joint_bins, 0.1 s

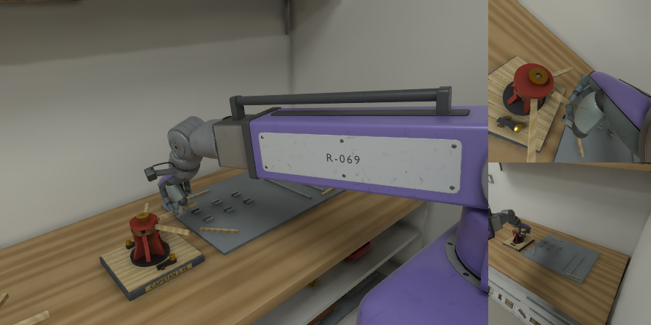R joints -16 85 50 -11 -53 21, 656 157 91, -7 0 -100, 100 -2 -7, 0, tips 18 38 104, 20 57 103, 7 32 71, -8 29 64, -17 31 56. Torso joints 698. Base. Camera -27 439 498, 76 -54 -37, -60 -79 -7

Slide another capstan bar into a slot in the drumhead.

127 128 128 128 128 129 1 128 128 128 128 128 128 128 128 128 128 128 128 128 128 128 128 128 128 128
